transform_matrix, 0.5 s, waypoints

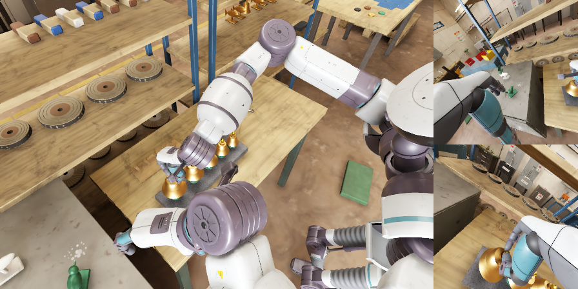R 753 101 179, -1 2 -100, 92 -39 -1, 0, tips 24 42 132, 27 70 135, 9 54 86. L 593 399 437, 0 -1 -100, -97 -24 0, 119, tips 21 14 152, 30 -130 154, 6 -130 154. Base. Camera 445 544 992, 20 -61 -77, -94 -34 3
right matrix: 0.393 0.920 -0.006 0.753 0.919 -0.393 0.021 0.101 0.017 -0.014 -1.000 0.179; gripper: 0.000; thumb: 0.024 0.042 0.132; index: 0.027 0.070 0.135; middle: 0.009 0.054 0.086
left matrix: 0.244 -0.970 0.003 0.593 -0.970 -0.244 -0.006 0.399 0.007 -0.001 -1.000 0.437; gripper: 0.119; thumb: 0.021 0.014 0.152; index: 0.030 -0.130 0.154; middle: 0.006 -0.130 0.154
base: 0.000 0.000 0.000

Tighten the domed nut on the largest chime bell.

right matrix: 0.990 0.139 -0.002 0.752 0.139 -0.990 0.000 0.101 -0.002 -0.001 -1.000 0.178; thumb: 0.025 0.049 0.130; index: 0.029 0.061 0.131; middle: 0.009 0.054 0.080
left matrix: 0.244 -0.970 0.003 0.593 -0.970 -0.244 -0.008 0.399 0.008 -0.001 -1.000 0.437
